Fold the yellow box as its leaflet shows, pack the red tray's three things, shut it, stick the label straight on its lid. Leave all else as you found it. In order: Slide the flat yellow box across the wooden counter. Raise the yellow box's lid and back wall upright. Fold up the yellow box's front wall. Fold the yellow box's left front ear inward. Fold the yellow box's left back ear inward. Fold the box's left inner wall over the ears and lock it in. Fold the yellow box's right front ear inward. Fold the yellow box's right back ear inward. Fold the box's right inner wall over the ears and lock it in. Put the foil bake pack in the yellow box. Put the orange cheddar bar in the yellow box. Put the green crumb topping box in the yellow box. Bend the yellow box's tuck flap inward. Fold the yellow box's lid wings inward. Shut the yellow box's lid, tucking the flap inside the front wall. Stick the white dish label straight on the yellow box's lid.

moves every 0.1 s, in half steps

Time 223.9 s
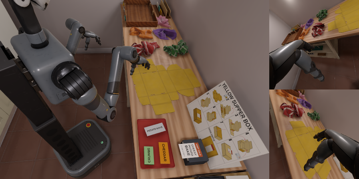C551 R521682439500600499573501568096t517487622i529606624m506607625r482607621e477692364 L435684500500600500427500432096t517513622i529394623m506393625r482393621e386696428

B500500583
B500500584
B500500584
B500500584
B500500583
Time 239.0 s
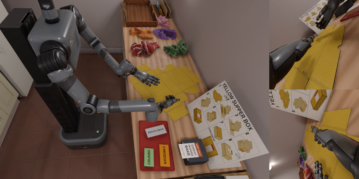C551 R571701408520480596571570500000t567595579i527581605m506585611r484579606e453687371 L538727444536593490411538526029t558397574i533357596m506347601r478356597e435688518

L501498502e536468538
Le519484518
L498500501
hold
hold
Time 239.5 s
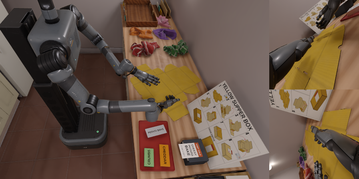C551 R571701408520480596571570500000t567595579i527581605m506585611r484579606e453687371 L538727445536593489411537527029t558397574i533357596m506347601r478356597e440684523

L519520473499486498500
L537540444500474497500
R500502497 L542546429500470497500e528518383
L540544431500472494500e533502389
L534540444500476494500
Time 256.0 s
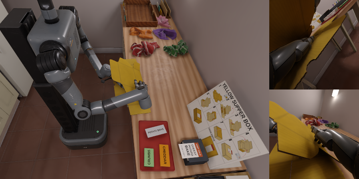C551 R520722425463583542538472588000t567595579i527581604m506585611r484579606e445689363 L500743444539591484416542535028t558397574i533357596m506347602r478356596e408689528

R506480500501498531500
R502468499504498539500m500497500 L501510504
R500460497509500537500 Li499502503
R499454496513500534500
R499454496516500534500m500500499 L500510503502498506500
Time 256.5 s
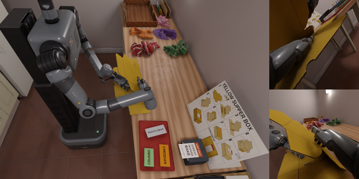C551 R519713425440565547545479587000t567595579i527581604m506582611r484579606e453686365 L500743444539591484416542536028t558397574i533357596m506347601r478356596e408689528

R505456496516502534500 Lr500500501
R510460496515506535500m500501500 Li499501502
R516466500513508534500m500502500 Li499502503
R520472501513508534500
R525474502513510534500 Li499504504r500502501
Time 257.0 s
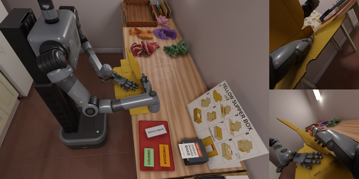C551 R521701424427536558556483581000t567595579i527581604m506584611r484579606e457684367 L500744444538591484416542535029t558397574i533357596m506347601r478355597e408689528

R530476501510512533500m500501500 Li499505505r500502502
R530480501510512533500 Lr500501500
R531480502510512533500r500499499 Li499502502
R532482504509514532500
R534484505509516532500 Lr500501501
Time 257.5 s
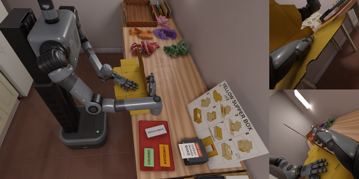C551 R530694425427507569568495573000t567595579i527581604m506585611r484579605e461682369 L500743444538591484416542535028t558397574i533357596m506347601r478356596e408689528

R535488504508516533500 Lr500500501
R535490504506516532500
R538492504506518529500 Lr500501501
R541496504508518528500 Lr500501501
R539502506507520526500r500500501 Li499503503
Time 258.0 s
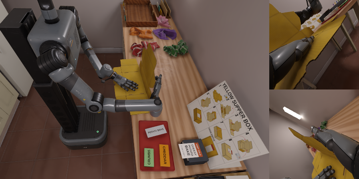C551 R540691426441482579578511561000t567595579i527581604m506585611r484579605e462682372 L500743444538591484416542535028t558397574i533357596m506347601r478356597e408689528

R539504503504522526500
R534504494500522524500
R530502482496524520500 Li499503504m500505506
R522502465488528516500
R516502452482528513500 Lr500501501
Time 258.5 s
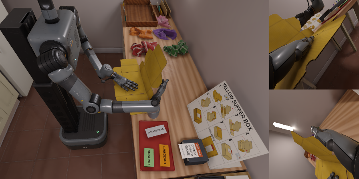C551 R549691425462473588585527545000t567595579i527581604m506585611r484579606e456685370 L500744444538591484416542535029t558397574i533357596m506347601r478356597e408689528

R511500443481528511500
R511498443479528510500e454508456
R511498443479528510500 Lm500505505e514496507
R511498443479528510500
R510500444479528510500
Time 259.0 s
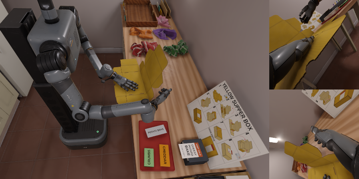C551 R553691408492491599590543511000t567595579i527581604m506585611r484579606e444687359 L500743444539591484416542535028t558397574i533357596m506347601r478356597e409689529

R510500444479528510500 Lr500501501
R510498444479528510500 Li499504504m500505506
R511498448481526509500 Li499504504
R508500469488516505500
Lm500505505
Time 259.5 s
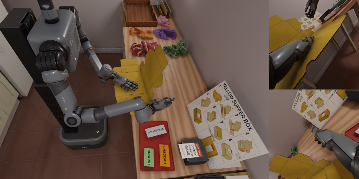C551 R556691395515508599585550483000t567595579i527581604m506585611r484579606e437687352 L500743444539591484416542535028t558397574i533357596m506347602r478356597e409688529

Lm500504504
hold
Lm500505505
hold
R500500500498500501500
hold
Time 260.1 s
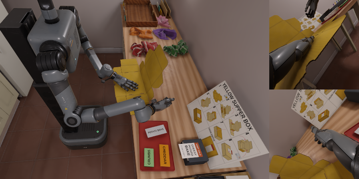C551 R556691395515509598585550482000t567595579i527581604m506585611r484579606e437687352 L500743444538591484416542535028t558397574i533357596m506347601r478356597e409689529

hold
hold
Rt502497502i500501503
Rt511479514i500506511m500503503r500502501
Rt507448533i501517518m500509509r499508508
Rt480420542i502523515m500515511r499518513
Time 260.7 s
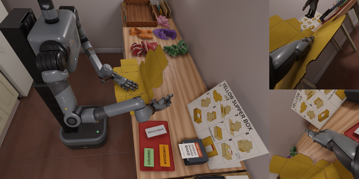C551 R556691395515509598585550482011t578565600i528594620m506591617r484584611e437687352 L500743444538591484416542535028t558397574i533357596m506347601r478356597e409689529

Rt443413531m500515509r498520512
Rt448439514i500504502r499517507
Rt464468500i500501500m500506502
Rt485486496m500504501
Rm500503501r500503500
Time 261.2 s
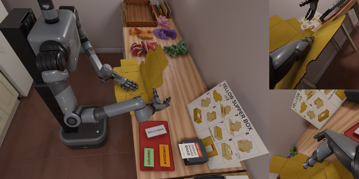C551 R556691395515509598585550482096t519489623i529606623m506606624r482605621e437687352 L500743444538591484416542535028t558397574i533357596m506347601r478356597e409689529

Rt498496499i500505498m500505500r500505499
Rt499489496i501505498m500513497r499512495
Rt501485493i501505497m500513496r499512495
Rt501484492i501505497m500513495r499512495
Ri501505497m500512494r499512494
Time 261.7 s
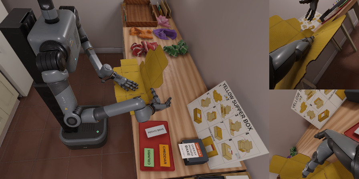C551 R556691395515509598585550482096t519472615i529610622m506622620r481620615e437687352 L500743444538591484416542535028t558397574i533357596m506347601r478356597e409689529

Rm500512494r499512493
Rm500512494r499511493 Lr500500501
Ri501505498m500508496r499510493
Ri501505497m500506497r499507495 Li499503505
Ri501505498m500505498r499506496
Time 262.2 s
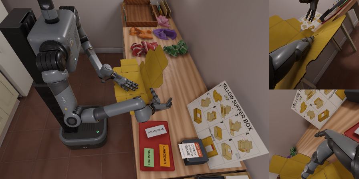C551 R556691395515509598585550482096t519470614i530615619m506636613r479636605e437687352 L500743444538591484416542535028t558397574i533357596m506347601r478355597e409689529

Ri501505497m500504498
Ri501508495m500504498r500501499 Li499503503m500504506
Rm500504498r500500499 Li499503504
Ri501508495 Li499503504
R500502497i501509494m500504498r500500499 L498510501i499503503m500506506e488506486
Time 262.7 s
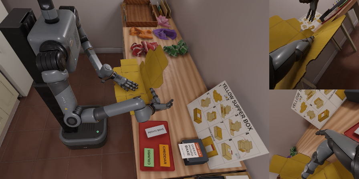C551 R556691395515509598585550482096t519470614i531626613m506643610r479638603e437687352 L500743445539591484416542535029t558397574i533357596m506347601r478355597e409689529

Ri501507495m500504498 Li499503504m500507507e467514468
Ri501504496m500504497 L497512500e455516457
R501500502i501504496m500504497 L497512500502500506500m500504504r500498498e457516453
Ri501504496 Lr500499499e467510462
R503500500i501505496
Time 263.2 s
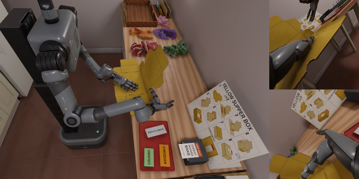C551 R556691395515509598585550482096t519470614i532631609m506649606r479638603e437687352 L500743444538591484416542535028t558397574i533357597m506347601r478355597e397692518

Li499503503r500498498
Ri501504496 Li499502502
Ri501504496 Li499503503
Ri501504496 Li499503503
R496502498498496494500 Li499502501
R489504496493486482500i501504496 Li499502501
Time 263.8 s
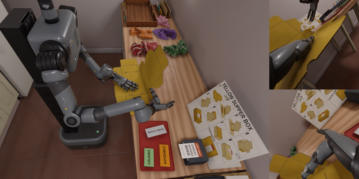C551 R556691395515509598585549483096t519470614i532635605m506649605r479638603e437686352 L501743444538591484416542535028t558397574i533358597m506347602r478354596e397692517

R483506496489480475500i500504496 Li499502501
R483506496486480472500 Li499502500
R482504494486480472500 Li499501499
R480504496488480474500 Li499500498
R480504496488478474500 Li499502500m500504505
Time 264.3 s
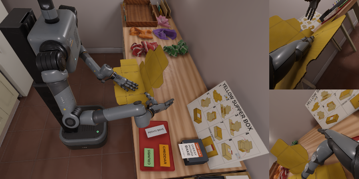C551 R550693393499520598597523496096t519470614i533640601m506649605r479638603e436686350 L501744444538591484416541535029t558397574i533357595m506347601r478354596e397692517

R480504496486478472500 Li500499497r500501500
R483504496486480472500 Li499502501m500505506
R483504496488480474500 Li499501502m500505505
R480504496486480472500 Li500498500m500504505
R480504496486478472500 Li500500503m500505505r500501500
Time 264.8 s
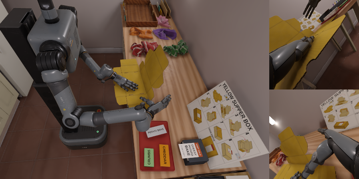C551 R544694392487534593599498515096t519470614i533640600m506649605r479638603e437685349 L500744444538591484416541535029t558397574i533357594m506346601r478355597e397692517

R479504497486478475500 Lm500505506
R480502496488480474500 Lm500506506r500500499
R480504496486480472500 Lm500505505r500501500
R479504497486478472500 Lr500500498
R480504499488480474500 Lr500500498
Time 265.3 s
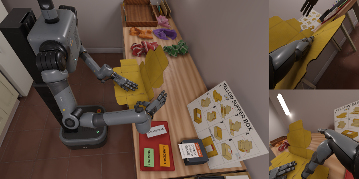C551 R538696391480550584590476536096t519470614i533640600m506649605r479638603e438684348 L501743444538591484416541535029t558397574i533356596m506347601r478356598e397692517

R479504497488480474500 Lm500505505r500499497
R479504497486480475500 Lr500498496
R479504497485478473500 Lr500498495
R480504501486478472500 Li500502502m500505506r500497494
R481502506488480474500 Lm500506507r500497494
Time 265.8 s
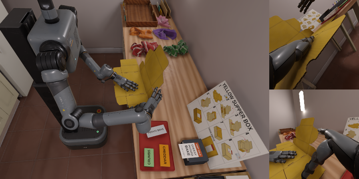C551 R532697390480566572573461556096t519470614i533640600m506649605r479638603e438683346 L501744444538591484416541535029t558397574i533356595m506346600r478354594e397692517

R482504513488480474500 Lr500501501
R483504520486478472500 Li500503503r500501503
R484504524486478472500 Lr500504506
R484504527488480474500 Lr500502503
R487504522490484479500 Li500503504
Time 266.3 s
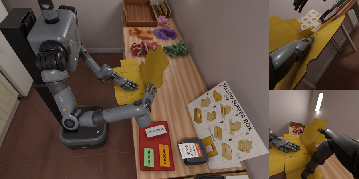C551 R527698395485579560548453574096t519470614i533640600m506649605r479638603e438683346 L501744444538591484416541535029t558397574i533357595m506347601r478355596e397692517

hold
Lr500501501
hold
hold
R494502511495492488500 Lr500501501
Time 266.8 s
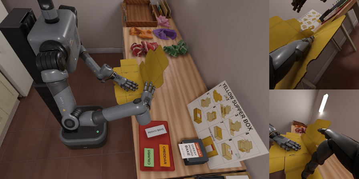C551 R526699396487581557543452577096t519470614i533640600m506649605r479638603e438683346 L501743444538591484416541535028t558397574i533357596m506347601r478356596e397692517

R486504523487482476500 Li499503504m500507507r500501502
R482504529486480472500
R483504526488480474500 Li500503503
R484506527486480475500 Lr500500501
R487510530485480476500 Lr500501501
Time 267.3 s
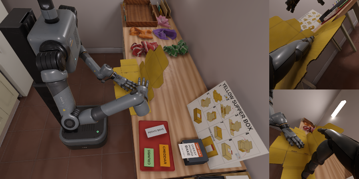C551 R522701403499590545515456589096t519470614i533640600m506649605r479638603e437683346 L501743444538591484416542535028t558397574i533357596m506347602r478355597e397692517

R490518540481480482500 Li499503503r500502502
R495526549474482488500 Lr501504504
R501534560471484494500 Lm500505506r500500499
R505540564468486496500 Lr500499498
R505544567466486498500 Lr500499497
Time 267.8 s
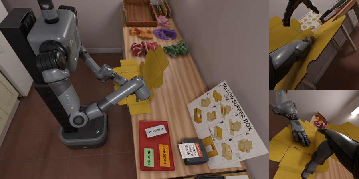C551 R521710417501598519497481598096t519470614i533640600m506649605r479638603e445682349 L501743444539591484416542535028t558397574i533358597m506348602r478357599e397692517

R505542567466486498500 Lr500499497
R505542567467486499500 Lm500504504r500499497
R504540563469488498500 L498510504r500499497
R502526538480492499500 L498496504i500502502r500499497
L495482504r500499496
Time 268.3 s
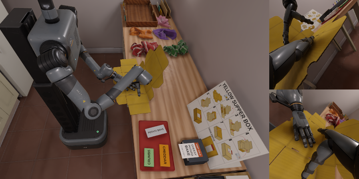C551 R522719431500600494486506599096t519470614i533640600m506649605r479638603e458680358 L500742445538591485416541535026t558397574i533359598m506349604r478357599e397692518

L481476506501502504500r500499496
L462478514500504503500i500499499m499500500r500499498
L443486526501508502500i500498498m500497496
R498502501 L431494536501514502500m500496496r500501503
R503516503 L422498544501516502500r500501501
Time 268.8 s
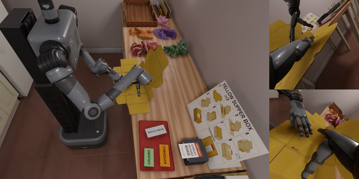C551 R522719430501600495486505599096t519470614i533640600m506649605r479638603e458680358 L489738450535592483418539541027t558397574i533358597m506349603r478355596e389686528

R505532503 L419498547501518502500
R507538502 L418500542498518501500
R506536500 L415504537497518500500
R503522500 L411510529496516495500
L408514525495516494500
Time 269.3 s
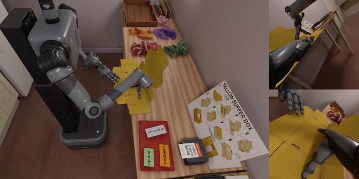C551 R524728431500600495486505599096t519470614i533640600m506649605r479638603e458681360 L464739462533591475427542554028t558397574i533358597m506347602r478356597e367672533

L405516522493516492500
L414516519492514491500
L450510512
R502500499
L501502502m500500499
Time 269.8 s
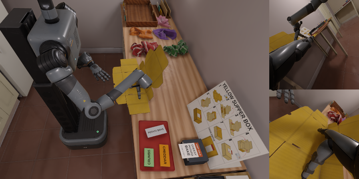C551 R523728431501600495486505599096t519470614i533640600m506649605r479638603e458681360 L449741465536588469434547558028t558397574i533358597m506347602r478356597e350663519

hold
hold
hold
hold
R500498503 L500500500
hold
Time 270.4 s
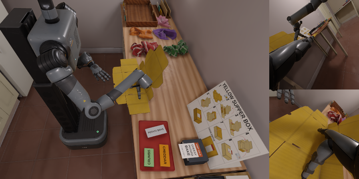C551 R523727431501600495486505599096t519470614i533640600m506649605r479638603e458681360 L449741465535588469434547558028t558397574i533358597m506347601r478356597e350663519

hold
hold
R500510500 L497528497493498492500
R500518503500502500500 L496554493486494483500
R498522501 L498560486483490480500
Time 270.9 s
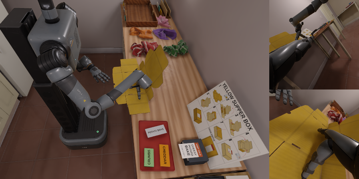C551 R523730431501600495487505599096t519470614i533640600m506649605r479638603e458681360 L449748464543583464436556553028t558397574i533358597m506347601r478356597e349667510

R500522500 L504558480486490481500
R501522502 L509558479486490481500
R501520504 L510554481486490483500e540544457
R498516501 L508534488492492491500e527526482
R497514500m500499501
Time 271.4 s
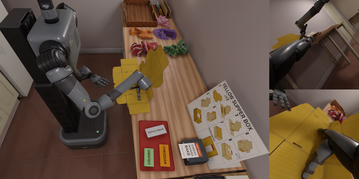C551 R524733432501600495487505599096t519468613i533640600m506650605r479638603e458682361 L451760460558571460441570541028t558397574i533358597m506347601r478356597e357677496

Rt501502501m500499500
R499514498t501503502
Rm500498501 L504500499500500500500
R499518498t501505503m500498502 L525502486499490496500e509510486
R499520498 L547502475496480493500e520516472
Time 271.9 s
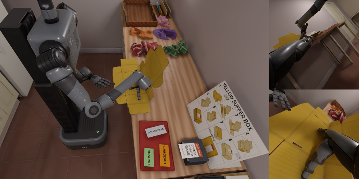C551 R524733432502600495487506599096t519468612i533640600m506650604r479638603e458682361 L454761458561570463441571537028t558397574i533358597m506347601r478356597e358678495

L556502467496476493500e525520465
R499520496t500500501m500497504 L559502467496476493500e528518462
Rm500496505 L550498472498478494500e524514466
L540490479499482496500e513506473
Rt500502501 L521482484500490500500e495496488
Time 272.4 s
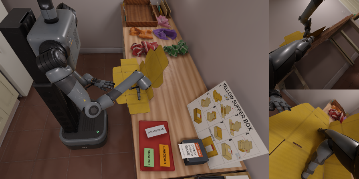C551 R524733432502600494487506599096t519469613i533640600m506650604r479638603e458682361 L467759451571565474439576523028t558397574i533358597m506347601r478356597e364682486

Rt501503502m500495506 L508472493501494504500e479486503
L499464498502498506500e469480513
L497462503502500506500e469478519
L500460503502500509500m500501501e470476518
L503458503504500510500e471476515
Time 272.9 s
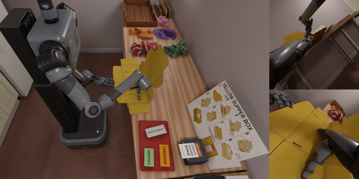C551 R524733432502600495487505599096t519469613i533640600m506650605r479638603e458682361 L466750451566571476433570524026t558397574i533358597m506350604r478358598e357677489

L504458505505500512500
L505456503505500515500
L508456503507500518500m500497497r500496497
L512456505507502518500m500496497
L518456506507502518500m500496496r499495495
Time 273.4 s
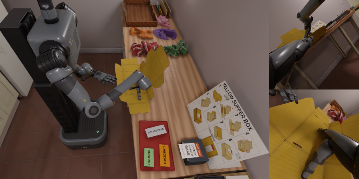C551 R524732432502600495488505599096t519469613i533640600m506650605r479638603e458682361 L466739453553582480423557527027t558397574i533358597m506350604r479360602e350671489

L522458507509502519500m500495495r499493492
R496524495500500503500 L528460508510500518500
L531464508509500516500m500496495
R495522497 L535468510507500518500m500497496r499493491
L539474511507500518500m500500499e530532519
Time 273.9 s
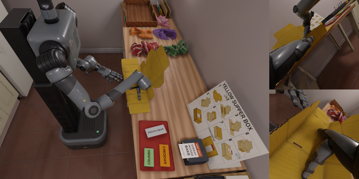C551 R524733432502600495489505599096t519469613i533640600m506650605r479638603e458682361 L472731455538592486414540531030t558397574i533358597m506344598r478357599e351671487

L545482512507500518500m500502503r499494492e540544531
L546490513507500518500r499495493e550548536
L546498513507500518500e558550540
L545508512507500518500m500502501r500499498e564546543
L542516511507498518500r500496494e567542540
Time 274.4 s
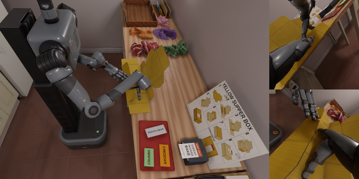C551 R524733432502600495489505599096t518469613i533640600m506650605r479638603e457682361 L482730458523597492409524534028t558397574i533358597m506347602r478356598e365683497

L537520513506498516500r500499497
L526518509r500496492
L513514502501500507500
L507512502m500501502r500499496
Lm500503505r500498495
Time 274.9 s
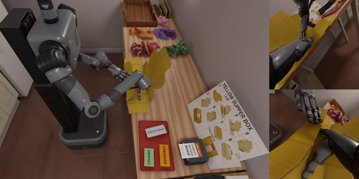C551 R524733432502600495489505599096t518469613i533640600m506650605r479638603e457682361 L485731459520598493408521534029t558397574i533358597m506345598r478353591e371687501

Lr500501503
Lm500503504r500502505
Lm500501502
Lr500503505
L506510500502498509500
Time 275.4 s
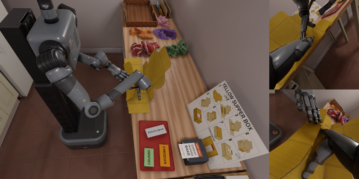C551 R524733432502600495489505599096t518469613i533640600m506650605r479638603e457682361 L485731459520598493408521534029t558397574i533358597m506345600r478353594e371687501

Lr500503504
Lr500504505
Lm500502502
Lr501504505
hold
Lm500503503r501504504
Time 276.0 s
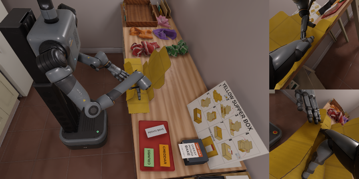C551 R524733432502600495489505599096t518469613i533640600m506650605r479638603e457682361 L485731459520598493408521534029t558397574i533358597m506346600r478354595e371687500

Lm500504504
Lr501504504
Lr501504504
Lm500504504
Lr501504504
Lm500504505r501505505
Lm500503504
hold
Lm500504504r501505505
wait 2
Lm500504505
hold
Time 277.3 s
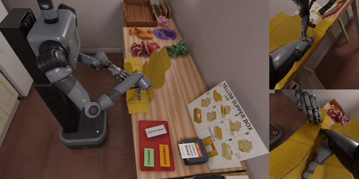C551 R524733432502600495489505599096t518469613i533640600m506650605r479638603e457682361 L485730459521598493408522534028t558397574i533358597m506347601r478357597e371687500

L501514502r501504505
L492506499500500503500
L482498497497500497500r501504505
L473496494496498495500m500503503
R495522497 L471496491496498493500m500500499r500501502
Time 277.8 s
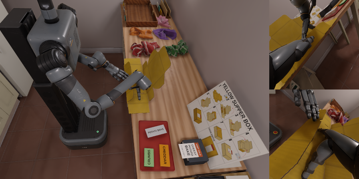C551 R524733432502600495489505599096t519468613i533640600m506650605r479638603e457682361 L481729458525597492409526533026t558397574i533358597m506351606r478359600e366684500

L471500491495500488500m500497496
L471506491494502487500m500496496r500499500
L475510493494500490500r500500501
L479510494496500493500r500500499
L485508495498500494500r500499498
